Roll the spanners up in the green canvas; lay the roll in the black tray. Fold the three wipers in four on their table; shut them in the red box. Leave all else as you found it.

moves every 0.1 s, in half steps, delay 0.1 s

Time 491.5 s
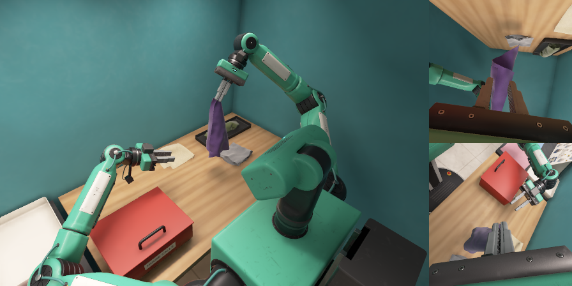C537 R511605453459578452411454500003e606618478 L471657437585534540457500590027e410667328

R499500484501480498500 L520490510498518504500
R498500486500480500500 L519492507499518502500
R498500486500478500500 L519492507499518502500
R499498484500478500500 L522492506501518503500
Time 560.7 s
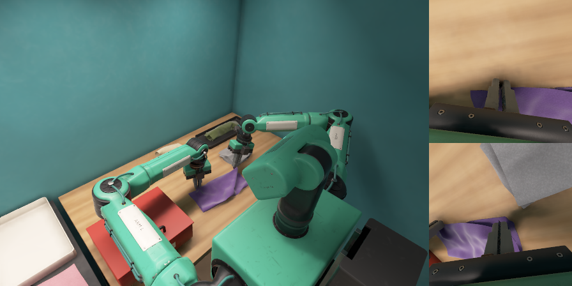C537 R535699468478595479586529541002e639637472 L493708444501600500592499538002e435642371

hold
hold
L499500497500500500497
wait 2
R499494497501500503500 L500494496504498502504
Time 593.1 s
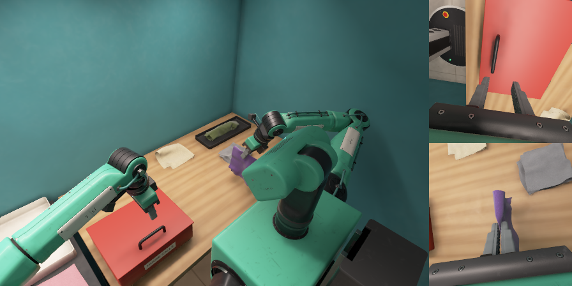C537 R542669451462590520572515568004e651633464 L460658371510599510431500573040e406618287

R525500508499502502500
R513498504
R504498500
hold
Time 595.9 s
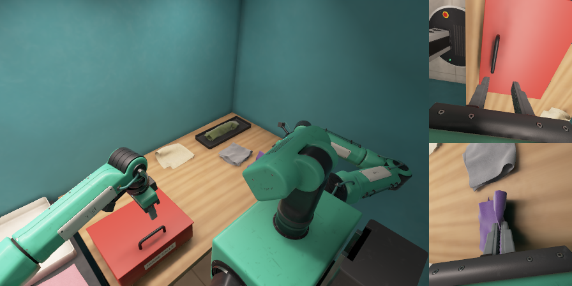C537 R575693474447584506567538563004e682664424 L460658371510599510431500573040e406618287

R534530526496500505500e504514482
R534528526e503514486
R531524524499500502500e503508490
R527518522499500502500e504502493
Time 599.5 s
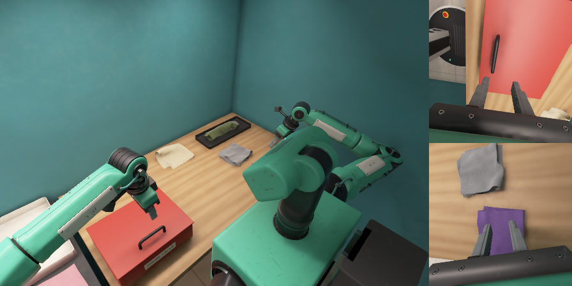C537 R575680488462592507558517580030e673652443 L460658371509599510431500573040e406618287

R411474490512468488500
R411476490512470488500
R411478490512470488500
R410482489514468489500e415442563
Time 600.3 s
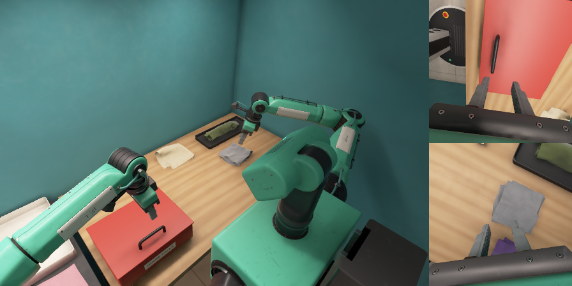C537 R536673485475596510516494599036e638629471 L460658371510599510431500573040e406618287

R405502485504470491500
R404504482502470492500e392464529
R405504480502470492500
R404504482504470493500
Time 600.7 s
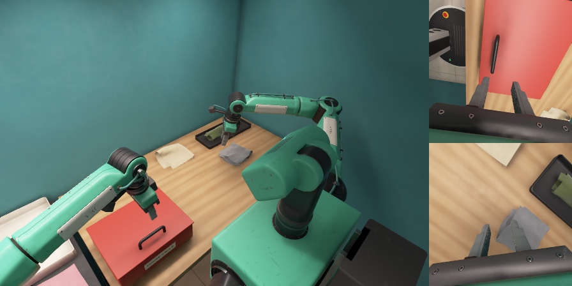C537 R515674483481598507493492599036e616622478 L460658371509599510431500573040e406617287

R404506482504470493500
R404508482504470491500e386484506
R403510484504470491500e385486499
R405510485504470493500e389496495
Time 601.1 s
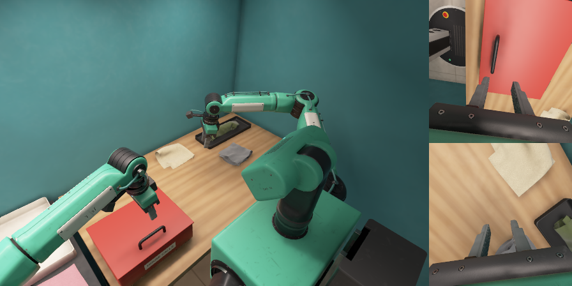C537 R494676479486599506470490595036e591618479 L460658371510599510431500573040e406617287

R407512485504470493500e389504490
R410514487502470492500e392508485
R410520487499470493500e390514479
R411526490497470492500
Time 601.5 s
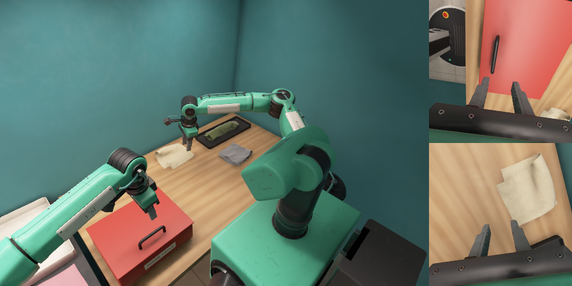C537 R473679477492600504448493585036e568620476 L460658371510599510431500573040e406617287

R413530491497470492500
R422534491499472493500
R435532492499476493500
R453524497500482496500
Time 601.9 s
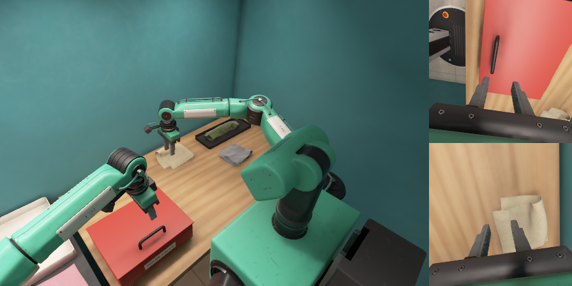C537 R455686475498600500431498572036e547626470 L460658371510599510431500573040e406617287

R470516498501488498500
R487506500500494500500
R497500501
hold
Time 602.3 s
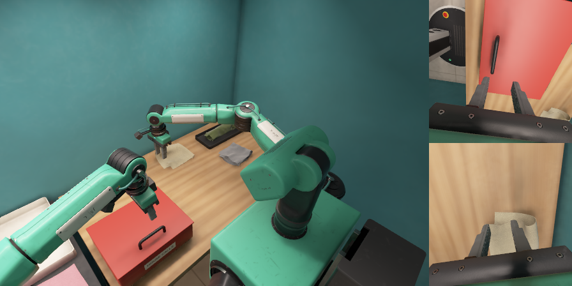C537 R449690475500600500425500567036e542629467 L460658371510599510431500573040e406617287

hold
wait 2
R504498500
hold
R504498502
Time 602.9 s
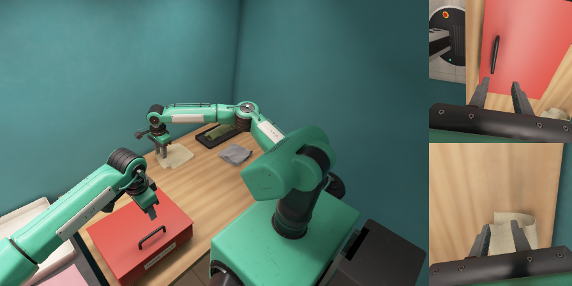C537 R449690475500600500425500567036e542629467 L460658371510599510431500573040e406617287

hold
hold
R505498498500506500500
R510498498500514500500e503492499
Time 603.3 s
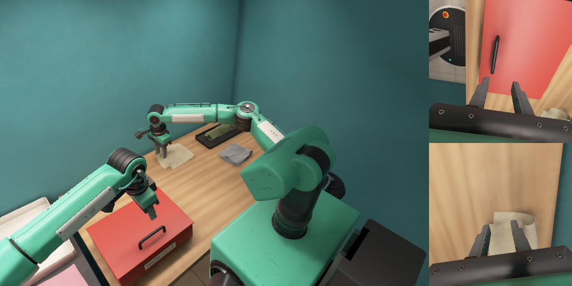C537 R449690475500600500427500568036e542629467 L460658371510599510431500573040e406617287

R513498500501524503500
R513498500501532503500
R514500498499534502500
R514502498500534500500
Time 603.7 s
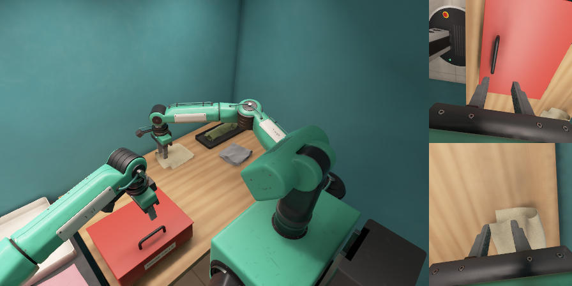C537 R452690475499600500443499582036e545627469 L460658371510599510431500573040e406617287

R514502498502534501500
R516502499501534503500
R515502501501534503500
R513502500499534502500e504494502
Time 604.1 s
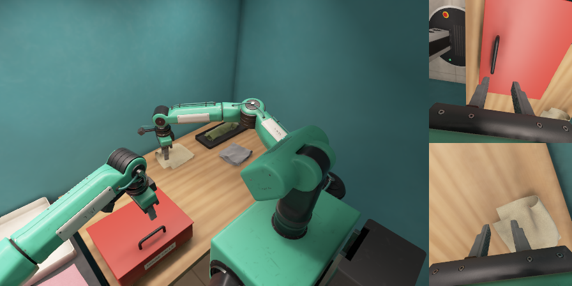C537 R454691475498600501462498593036e547626470 L460658371510599510431500573040e406617287

R513502500500534500500
R514502498502534501500
R514504498501534503500
R513504500501534503500
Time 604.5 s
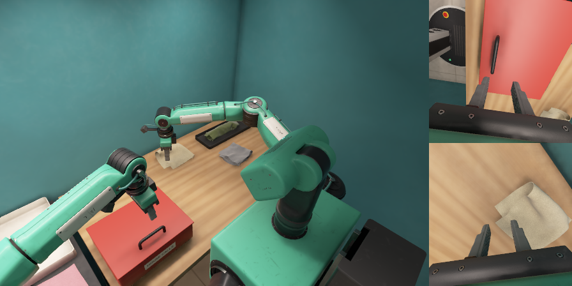C537 R457692475498600502491497600036e551625471 L460658371510599510431500573040e406617287

R513504500499532502500
R513504497499532502500
R513504497499534502500e506494501
R513504500499534502500
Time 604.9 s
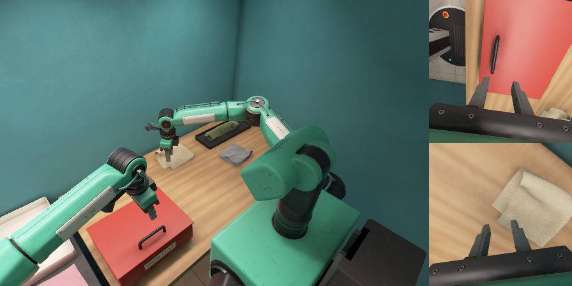C537 R459693475497600503516498599036e553624472 L460658371510599510431500573040e406617287

R513504500501534503500
R514506498501534503500
R513506497498532504500
R512510499498534504500
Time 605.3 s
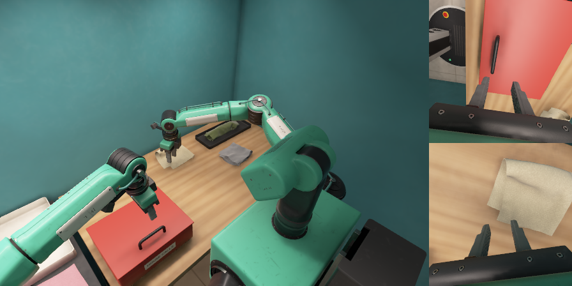C537 R461694475496600504537498593036e555623473 L460658371510599510431500573040e406617287

R512512499501534503500
R510514498501532503500e500498500
R510516498499534502500
R509518500499532502500
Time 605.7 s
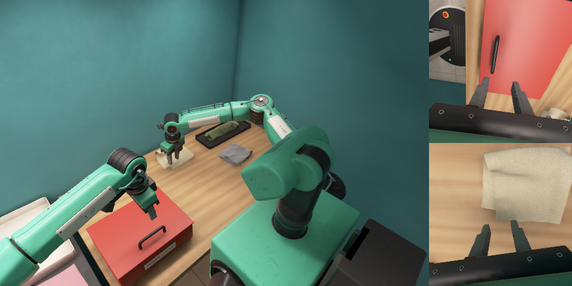C537 R463698474496600505562499578036e557623474 L460658371510599510431500573040e406617287

R508526497499526502500
R507532499499518502500
R504536500 L503498499
R504534500
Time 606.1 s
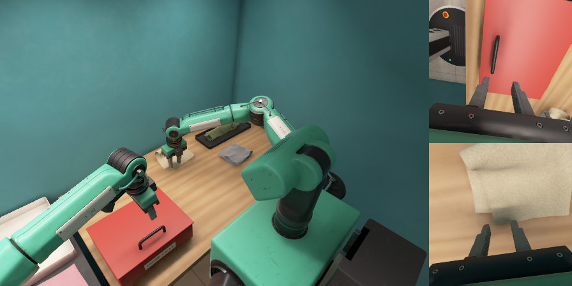C537 R464705474495600505573500569036e557627474 L460658371510599510431500573040e406617287

R503522499
R503506499502500501500
hold
R503498499500500500494
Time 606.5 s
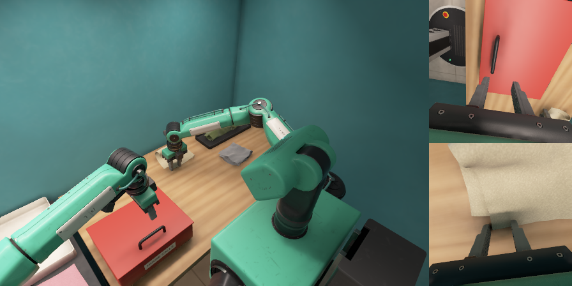C537 R464708474495600506573500569036e557628475 L460658371510599510431500573040e406617287

hold
R501498498500500500497
hold
hold
